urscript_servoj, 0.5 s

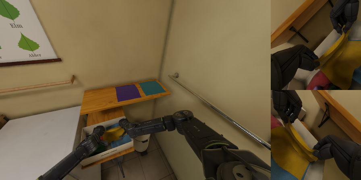R joints 58 31 -100 89 -5 -45 93, 566 -71 92, 30 8 -95, 92 25 31, 0, tips 12 41 102, 18 47 105, 3 46 105, -10 39 101, -23 44 92. L joints 35 30 -68 89 -4 -43 64, 565 73 92, 29 -9 -95, -92 24 -31, 0, tips 13 -39 102, 18 -47 106, 3 -43 105, -11 -39 102, -23 -41 92. Torso joints 804. Base. Head -20 35. Camera 137 -30 750, 76 -28 -58, -34 -94 0
servoj([1.0045, 0.5480, -1.7488, 1.5455, -0.0935, -0.7864, 1.6193]) # right
rq_move(255) # right
set_thumb([0.012, 0.041, 0.102]) # right
set_index([0.018, 0.047, 0.105]) # right
set_middle([0.003, 0.046, 0.105]) # right
set_ring([-0.010, 0.039, 0.101]) # right
set_little([-0.023, 0.044, 0.092]) # right
servoj([0.6140, 0.5201, -1.1810, 1.5508, -0.0682, -0.7503, 1.1167]) # left
rq_move(255) # left
set_thumb([0.013, -0.039, 0.102]) # left
set_index([0.018, -0.047, 0.106]) # left
set_middle([0.003, -0.043, 0.105]) # left
set_ring([-0.011, -0.039, 0.102]) # left
set_little([-0.023, -0.041, 0.092]) # left
set_torso([0.804])
set_base([0.000, 0.000, 0.0000])
set_head([-0.3501, 0.6195])

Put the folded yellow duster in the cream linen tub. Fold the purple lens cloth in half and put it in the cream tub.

servoj([0.9568, 0.5381, -1.7544, 1.5182, -0.2003, -0.7803, 1.6961]) # right
set_thumb([0.015, 0.055, 0.094]) # right
set_index([0.017, 0.036, 0.101]) # right
set_middle([0.004, 0.042, 0.103]) # right
set_ring([-0.010, 0.040, 0.101]) # right
servoj([0.5472, 0.5309, -1.1652, 1.5820, -0.1627, -0.7415, 1.1638]) # left
set_thumb([0.014, -0.043, 0.100]) # left
set_index([0.017, -0.039, 0.103]) # left
set_middle([0.003, -0.041, 0.104]) # left
